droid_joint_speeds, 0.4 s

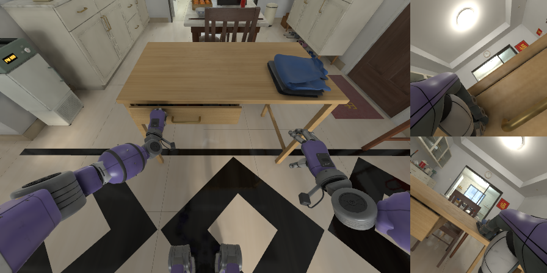R joints 62 85 -86 129 -52 -58 125, 436 -309 781, 62 -1 -79, 79 0 62, 96, tips 15 -12 123, 21 105 124, 4 106 125, -12 107 122. L joints 68 31 -71 63 -74 -44 136, 684 200 696, 81 0 -59, -59 0 -81, 0, tips 13 -39 121, 22 -46 124, 3 -46 123, -13 -51 122. Torso joints 345. Base. Head 0 54. Camera 181 0 1215, 58 0 -81, 0 -100 0

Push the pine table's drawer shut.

[0.00, 0.00, 0.00, 0.00, 0.00, 0.00, 0.00, 0.00, 0.000, 0.000, 0.000, 0.000, 0.000, 0.000, 0.000, 0.000, 0.000, 0.000, 0.000, 0.000, 0.05, -0.12, -0.07, -0.30, -0.29, -0.10, 0.36, 1.00, 0.000, 0.000, 0.000, 0.000, 0.000, 0.000, 0.000, 0.000, 0.000, 0.000, 0.000, 0.000, 0.000, 0.000, 0.000, 0.000, 0.00, 0.00]
